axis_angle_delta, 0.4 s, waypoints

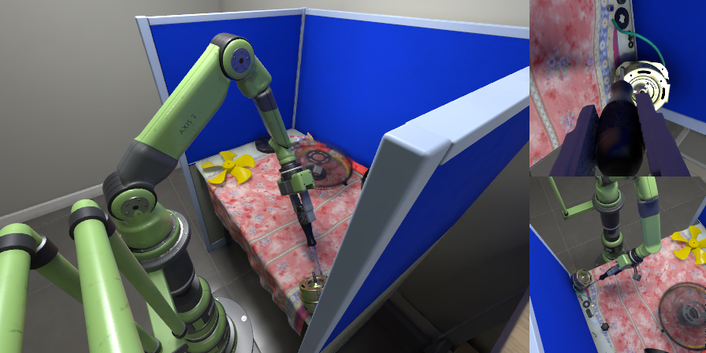R 366 -150 142, -10 -70 -70, 10 -71 70, 31. Camera 47 -410 646, 42 63 -65, 83 -56 0

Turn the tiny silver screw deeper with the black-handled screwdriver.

position: -0.1 -0.3 0.4; rotation: -0.15 -0.71 -0.68 50.3; gripper: 0.0
